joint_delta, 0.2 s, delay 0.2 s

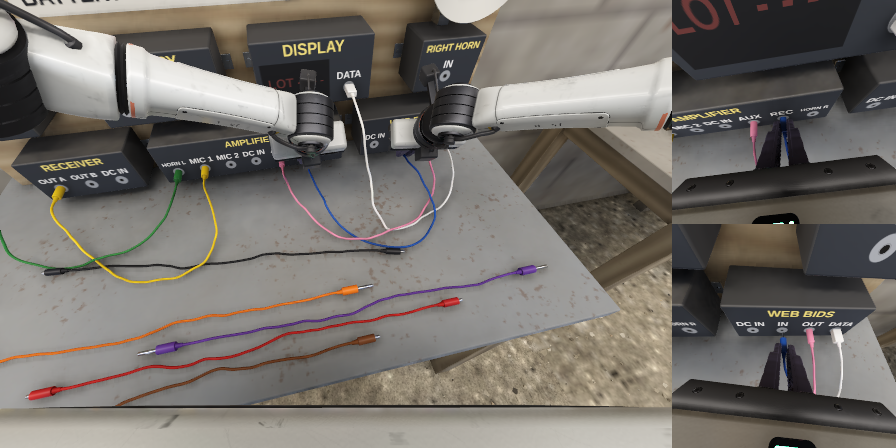R joints 100 30 -120 89 -124 47 -103, 665 -161 60, 64 3 -77, 5 -100 0, 11. L joints 100 9 -120 83 -120 63 -80, 642 67 61, 63 13 -77, 21 -98 0, 11. Torso joints 319. Base. Head 0 54. Camera 144 0 479, 59 0 -81, 0 -100 0

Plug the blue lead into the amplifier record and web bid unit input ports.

R493483504461519489476489 L500499500499498501502490
